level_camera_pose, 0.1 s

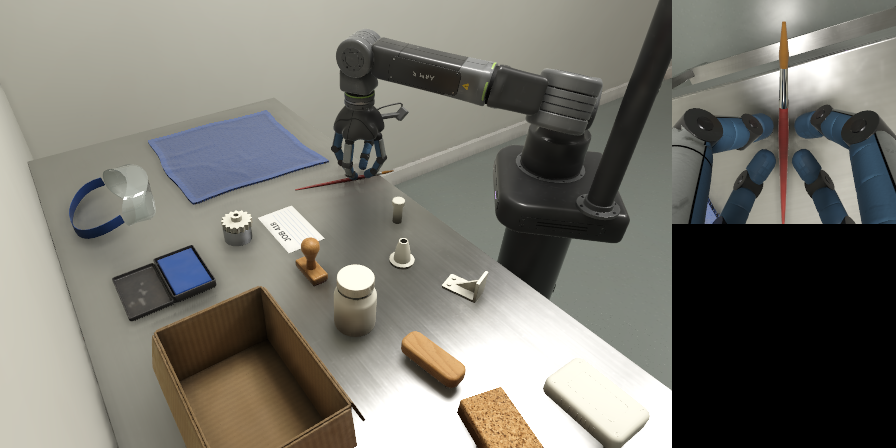R 43 569 928, 0 100 0, -46 0 -89, 27, tips 0 -22 145, 22 0 146, 0 21 145, -21 0 145. Camera 596, 0 61 79, 100 1 0
R511642482500600500454500411027t500500500i500500500m500500500r500500500

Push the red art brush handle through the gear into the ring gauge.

R511645482500600500454500411019t500502500i497500499m500498499r502500499
